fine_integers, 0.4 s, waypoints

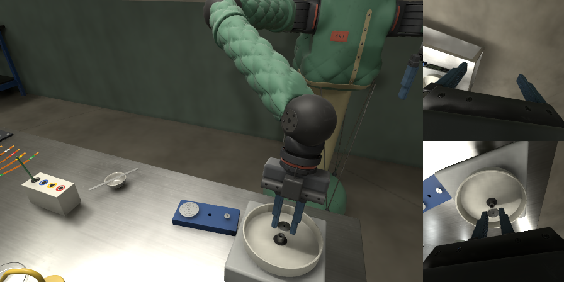R 1052 -225 116, 25 -5 -97, 17 98 0, 24. L 772 67 298, 0 0 -100, 0 100 0, 110. Camera 1417 -276 524, -82 -21 -53, -25 97 -1
105218,-22498,11619,2528,28707,-336,2395,77182,6715,29831,-11,-31400,-21,11000

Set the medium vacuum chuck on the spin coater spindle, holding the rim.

105278,-22673,10123,2526,28704,-338,1804,77202,6726,29813,-8,-31407,-18,11000
